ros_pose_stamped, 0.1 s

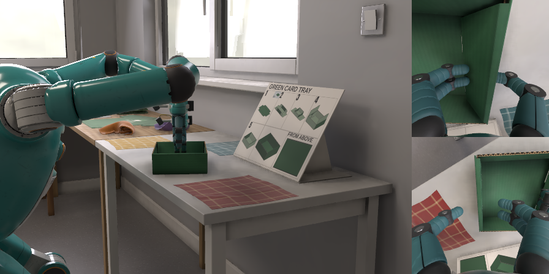R 515 -23 97, -1 -1 -100, 31 95 -2, 59, tips 0 -39 138, 12 38 139, -12 38 139. L 581 160 27, 1 1 -100, 33 95 1, 34, tips 0 25 129, 12 -26 129, -12 -26 130. Base. Camera 65 -1405 365, 36 92 -17, 93 -36 -1
right_pose: {position: {x: 0.5152, y: -0.0232, z: 0.0968}, orientation: {x: -0.159, y: -0.987, z: 0.007, w: 0.005}}
right_gripper: {position: 0.0595}
right_thumb: {thumb_x: 0.0000, thumb_y: -0.0387, thumb_z: 0.1375}
right_index: {index_x: 0.0115, index_y: 0.0376, index_z: 0.1386}
right_middle: {middle_x: -0.0115, middle_y: 0.0381, middle_z: 0.1387}
left_pose: {position: {x: 0.5806, y: 0.1596, z: 0.0267}, orientation: {x: 0.165, y: 0.986, z: 0.005, w: 0.003}}
left_gripper: {position: 0.0340}
left_thumb: {thumb_x: 0.0000, thumb_y: 0.0255, thumb_z: 0.1288}
left_index: {index_x: 0.0115, index_y: -0.0256, index_z: 0.1295}
left_middle: {middle_x: -0.0115, middle_y: -0.0256, middle_z: 0.1296}
base: {forward: 0.0000, left: 0.0000, turn_left: 0.000}

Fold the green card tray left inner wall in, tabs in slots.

right_gripper: {position: 0.0596}
right_thumb: {thumb_x: 0.0000, thumb_y: -0.0381, thumb_z: 0.1372}
right_index: {index_x: 0.0115, index_y: 0.0379, index_z: 0.1386}
right_middle: {middle_x: -0.0115, middle_y: 0.0380, middle_z: 0.1388}
left_pose: {position: {x: 0.5806, y: 0.1596, z: 0.0265}, orientation: {x: 0.166, y: 0.986, z: 0.006, w: 0.004}}
left_gripper: {position: 0.0180}
left_thumb: {thumb_x: 0.0000, thumb_y: 0.0216, thumb_z: 0.1270}
left_index: {index_x: 0.0115, index_y: -0.0226, index_z: 0.1286}
left_middle: {middle_x: -0.0115, middle_y: -0.0228, middle_z: 0.1288}
base: {forward: 0.0001, left: 0.0000, turn_left: 0.000}
